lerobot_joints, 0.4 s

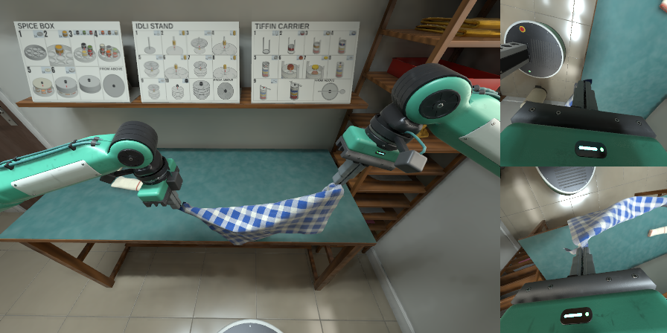R joints 82 58 -54 130 106 -99 78, 425 -210 1171, 8 26 -96, 6 96 26, 2. L joints 80 55 -71 132 90 -97 -14, 433 207 1064, 6 -7 -100, 100 1 6, 2. Torso joints 672. Base. Head 0 42. Camera 139 0 1469, 74 0 -67, 0 -100 0
{"right_j1.pos": 82.0, "right_j2.pos": 57.8, "right_j3.pos": -53.9, "right_j4.pos": 130.0, "right_j5.pos": 105.9, "right_j6.pos": -99.2, "right_j7.pos": 78.3, "right_grip.pos": 1, "left_j1.pos": 80.1, "left_j2.pos": 55.2, "left_j3.pos": -71.0, "left_j4.pos": 132.3, "left_j5.pos": 90.3, "left_j6.pos": -97.0, "left_j7.pos": -13.8, "left_grip.pos": 2, "t1.pos": 671.6, "forward.pos": 0.0, "left.pos": 0.0, "turn_left.pos": 0.0, "pan.pos": 0.0, "tilt.pos": 42.0}

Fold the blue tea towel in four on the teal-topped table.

{"right_j1.pos": 81.6, "right_j2.pos": 58.8, "right_j3.pos": -51.9, "right_j4.pos": 129.0, "right_j5.pos": 108.1, "right_j6.pos": -99.3, "right_j7.pos": 70.0, "right_grip.pos": 0, "left_j1.pos": 76.6, "left_j2.pos": 52.5, "left_j3.pos": -76.7, "left_j4.pos": 132.6, "left_j5.pos": 81.6, "left_j6.pos": -94.3, "left_j7.pos": -11.5, "left_grip.pos": 0, "t1.pos": 671.6, "forward.pos": 0.0, "left.pos": 0.0, "turn_left.pos": 0.0, "pan.pos": 0.0, "tilt.pos": 42.0}
